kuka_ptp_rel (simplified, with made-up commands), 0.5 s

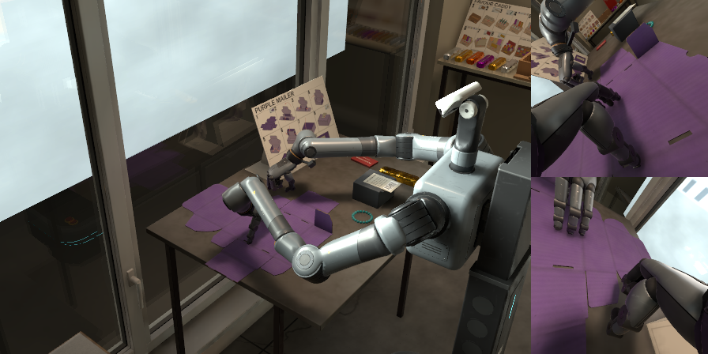R joints 60 34 -54 70 73 -54 -11, 710 -72 17, 1 0 -100, 65 76 1, 11, tips 17 15 108, 25 42 64, 6 44 75, -13 40 67. L joints 43 35 -25 78 82 -85 -61, 621 152 16, 3 -4 -100, -1 100 -4, 96, tips 17 14 121, 29 -106 123, 6 -106 125, -18 -107 121. Torso joints 576. Camera -403 1477 1263, 51 -68 -53, -80 -60 0

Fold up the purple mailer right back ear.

R: PTP_REL {A1 -0.08, A2 -0.09, A3 0.00, A4 -0.14, A5 -0.02, A6 0.09, A7 -0.10}
R: GRIP(11.1)
L: PTP_REL {A1 0.05, A2 -0.03, A3 -0.02, A4 -0.09, A5 -0.01, A6 0.00, A7 -0.01}
L: GRIP(89.3)
